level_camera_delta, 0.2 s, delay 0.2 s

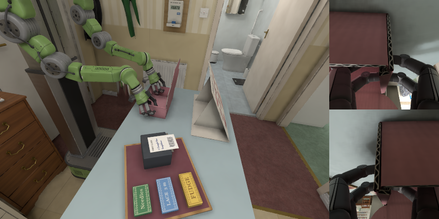R -34 526 655, 53 84 -11, 21 0 98, 8, tips 18 -13 129, 18 11 129, -18 11 130, -18 -13 129. L 15 520 879, 52 85 -12, 22 0 97, 5, tips 19 10 128, 18 -11 128, -18 -11 127, -18 10 127. Base. Camera 553, 4 61 79, 100 -6 0

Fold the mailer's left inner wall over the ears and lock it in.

R500502500501500500514t500494501i500507501m500507500r500494500 L501503499500500500495t500491495i500513493m500516491r500485491
